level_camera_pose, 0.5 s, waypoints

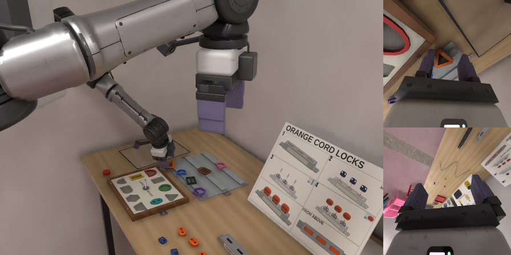R 43 219 549, 0 100 0, 36 0 93, 94. L -118 738 1338, 16 92 35, 31 -38 87, 51. Base. Camera 778, -1 41 91, 100 2 0
R511555387500600500536500593094 L471684585516592535531462587051 B500500500

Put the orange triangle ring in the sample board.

L471687585
